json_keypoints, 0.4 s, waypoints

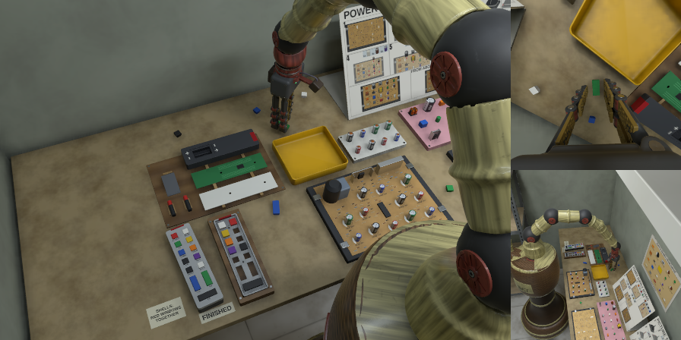R 375 -577 33, 0 0 -100, 30 96 0, 34. Base. Camera 290 287 957, 11 -59 -80, -98 -21 2
{"arm": {"points": [375.5, -576.6, 153.3, 367.4, -603.1, 33.4, 383.5, -551.2, 33.2]}, "base": [0.0, 0.0, 0.000]}

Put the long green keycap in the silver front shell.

{"arm": {"points": [375.3, -575.9, 139.0, 368.0, -600.7, 19.1, 382.9, -552.5, 18.9]}, "base": [0.3, -0.1, 0.000]}
